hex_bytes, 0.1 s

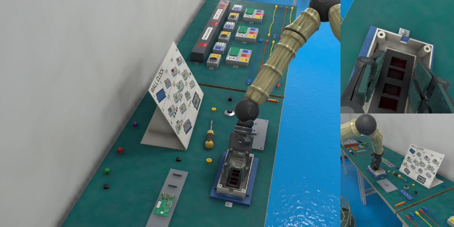R 235 1053 1102, -17 81 -55, -96 -1 29, 48. Base. Camera 1105, 0 58 81, 100 0 0

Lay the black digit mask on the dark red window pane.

7ED801816800800800A72800800800
